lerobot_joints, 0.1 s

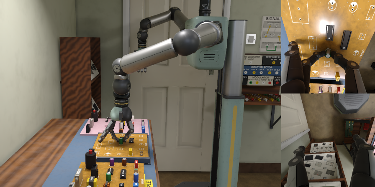R joints -18 118 15 128 -69 18 49, 390 -395 1023, 0 0 -100, 0 100 0, 126, tips 0 -75 145, 23 74 147, 0 74 147, -23 74 147. L joints 78 66 -100 92 -68 -6 115, 484 445 809, 1 0 -100, -100 0 -1, 10, tips 0 15 144, 23 -87 141, 0 -13 146, -23 -87 141. Torso joints 748. Base. Camera 410 1599 1237, -1 -98 -19, -100 0 1
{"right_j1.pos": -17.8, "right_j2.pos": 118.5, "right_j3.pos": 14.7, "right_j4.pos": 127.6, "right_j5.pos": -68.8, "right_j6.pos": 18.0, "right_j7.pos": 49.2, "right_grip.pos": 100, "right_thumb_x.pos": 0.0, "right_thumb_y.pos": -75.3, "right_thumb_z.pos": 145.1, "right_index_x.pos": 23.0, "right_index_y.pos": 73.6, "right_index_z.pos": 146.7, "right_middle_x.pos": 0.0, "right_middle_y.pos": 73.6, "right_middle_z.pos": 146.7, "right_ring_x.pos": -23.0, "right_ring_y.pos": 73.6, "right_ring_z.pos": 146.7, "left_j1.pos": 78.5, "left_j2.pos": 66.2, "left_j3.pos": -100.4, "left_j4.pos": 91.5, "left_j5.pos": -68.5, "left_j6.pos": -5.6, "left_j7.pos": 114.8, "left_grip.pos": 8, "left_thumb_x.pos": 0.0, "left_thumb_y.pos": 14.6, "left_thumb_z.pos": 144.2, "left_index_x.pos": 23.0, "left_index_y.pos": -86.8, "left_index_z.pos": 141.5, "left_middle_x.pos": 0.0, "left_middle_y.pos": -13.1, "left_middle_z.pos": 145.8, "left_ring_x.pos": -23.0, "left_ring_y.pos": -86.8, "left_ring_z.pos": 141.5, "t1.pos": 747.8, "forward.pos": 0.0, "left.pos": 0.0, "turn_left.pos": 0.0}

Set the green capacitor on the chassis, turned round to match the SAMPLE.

{"right_j1.pos": -17.9, "right_j2.pos": 118.5, "right_j3.pos": 14.7, "right_j4.pos": 127.6, "right_j5.pos": -68.8, "right_j6.pos": 18.0, "right_j7.pos": 49.2, "right_grip.pos": 100, "right_thumb_x.pos": 0.0, "right_thumb_y.pos": -75.3, "right_thumb_z.pos": 145.1, "right_index_x.pos": 23.0, "right_index_y.pos": 73.6, "right_index_z.pos": 146.8, "right_middle_x.pos": 0.0, "right_middle_y.pos": 73.6, "right_middle_z.pos": 146.8, "right_ring_x.pos": -23.0, "right_ring_y.pos": 73.6, "right_ring_z.pos": 146.8, "left_j1.pos": 78.4, "left_j2.pos": 66.3, "left_j3.pos": -100.4, "left_j4.pos": 91.4, "left_j5.pos": -68.4, "left_j6.pos": -5.6, "left_j7.pos": 114.6, "left_grip.pos": 0, "left_thumb_x.pos": 0.0, "left_thumb_y.pos": 13.6, "left_thumb_z.pos": 143.7, "left_index_x.pos": 23.0, "left_index_y.pos": -87.8, "left_index_z.pos": 141.4, "left_middle_x.pos": 0.0, "left_middle_y.pos": -11.1, "left_middle_z.pos": 144.8, "left_ring_x.pos": -23.0, "left_ring_y.pos": -87.9, "left_ring_z.pos": 140.9, "t1.pos": 747.8, "forward.pos": 0.0, "left.pos": 0.0, "turn_left.pos": 0.0}
